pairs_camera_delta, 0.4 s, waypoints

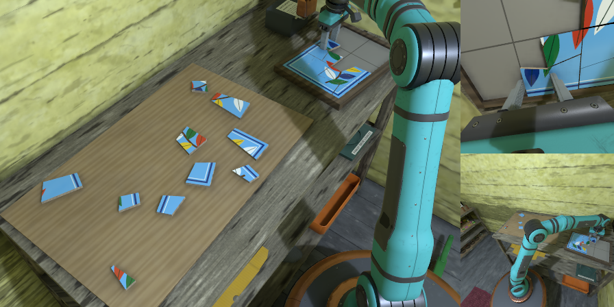R 328 -372 1398, -1 65 76, -67 56 -48, 52. Camera 856, 0 -65 -76

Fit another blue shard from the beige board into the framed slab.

position x=+0 y=+0 z=+0 rotation rx=+0.0 ry=+0.0 rz=+0.2 grip=+15
